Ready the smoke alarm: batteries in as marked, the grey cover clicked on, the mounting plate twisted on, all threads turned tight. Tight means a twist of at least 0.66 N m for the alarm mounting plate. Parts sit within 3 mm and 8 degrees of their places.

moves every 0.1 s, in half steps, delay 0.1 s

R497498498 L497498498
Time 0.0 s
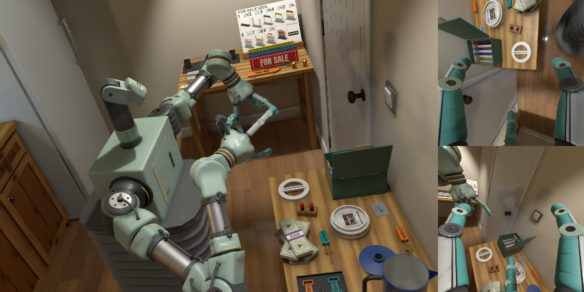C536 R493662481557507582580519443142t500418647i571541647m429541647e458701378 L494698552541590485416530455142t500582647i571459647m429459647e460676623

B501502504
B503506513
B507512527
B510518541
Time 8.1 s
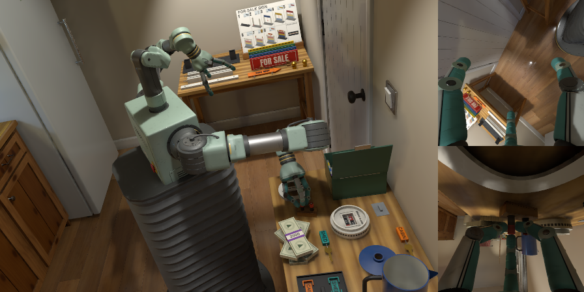C536 R519772512513567427591463482016t500485647i514508646m486508647e532693501 L457699642542590512459530414142t500582647i571459647m429459647e388676679

Rt500510495i488493493m513492493
Rt500508496i490494494m510494494
Rm509495495
R499496497t500508497i490494495m509495495
R499476497
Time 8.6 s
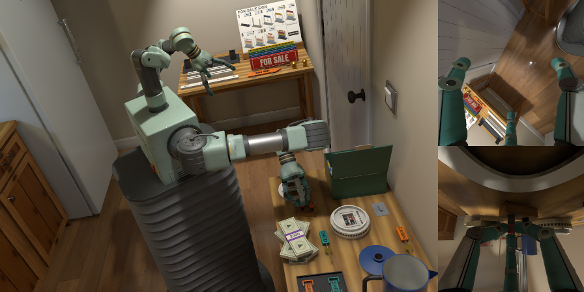C536 R519772512513567427591463482011t500487645i512507645m489506645e532692501 L457699642542590512459530414142t500582647i571459647m429459647e388676679

R499454497t500508496m510494494e504472490
R500428493504500500500i490493494
R505416484511500502500t500509495i489493494
R517412466526498504500m511494494
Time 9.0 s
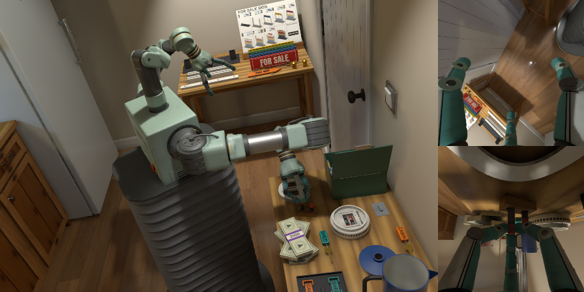C536 R519767512513567427591463482010t500487645i512507645m489506645e533689499 L457699642542590512459530414142t500582647i571459647m429459647e388676679

R528418447542498505500
R546438430552494499500i489492493
R560456419558492494500t500510495i488492493
R569478416560492488500
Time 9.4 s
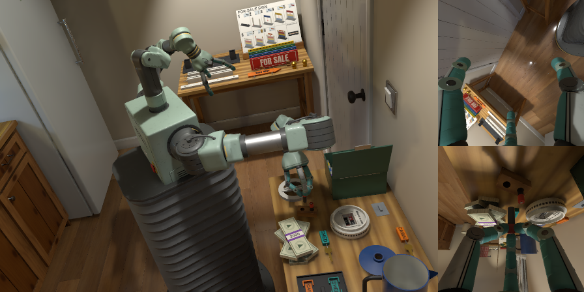C536 R523754506512579440592468477010t500487645i512507645m490506645e532677479 L457699642542590512459530414142t500582647i571459647m429459647e388676679

R572492415561494486500m512493493
R569508416560502490500
R565520418558508498500t500511495i487491492
R565532425554514512500
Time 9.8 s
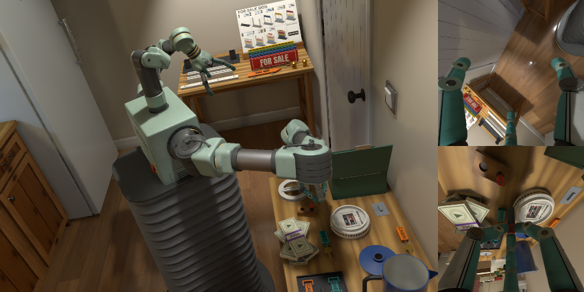C536 R534753494519593469591471470010t500487645i512507645m490506645e521677445 L457698641542590512459530414142t500582647i571459647m429459647e388676679

R565542437547518522500
R564542457537518528500
R555538475525516527500
R537524490513510520500
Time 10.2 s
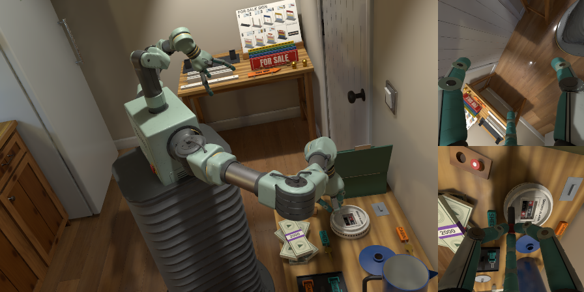C536 R544759484509599494590489457010t500488646i512507645m490506645e507683427 L457698641542590512459530414142t500582647i571459647m429459647e388676679

hold
R504502500502502504500
hold
hold
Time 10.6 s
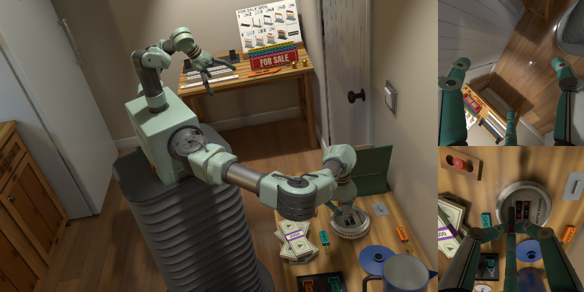C536 R548762483500600500588500453010t500488646i512507645m490506645e508684428 L457699642542590512459530414142t500582647i571459647m429459647e388676679

hold
R509512501
R519526500
R525536501
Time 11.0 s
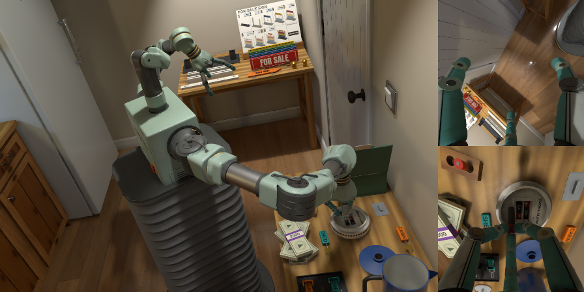C536 R549763483500600500588500453010t500488646i512507645m490506645e509684429 L457698641542590512459530414142t500582647i571459647m429459647e388676679

R525536501
R516526508500502500500
R509518512
R503510511
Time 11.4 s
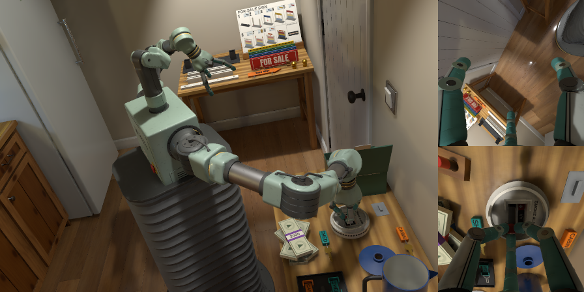C536 R552768483500600500588500453009t500488646i512507645m490506645e511686431 L457698641542590512459530414142t500582647i571459647m429459647e388676679

R500506504
R498508499
R497510493
R497508493
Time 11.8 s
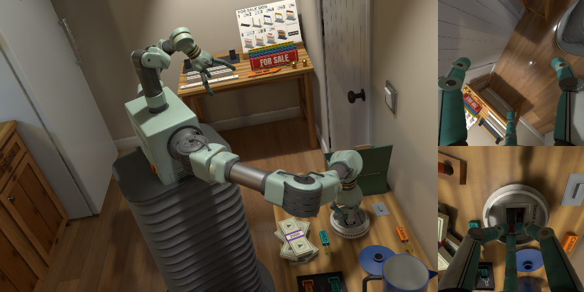C536 R553770484500600500588500452009t500488646i512507645m490506645e512687432 L457698641542590512459530414142t500582647i571459647m429459647e388676679

Rt500511493i488490492
R499502497t500511494i489491493m509495495
Rt500493503i505504504m493504504
R498498499
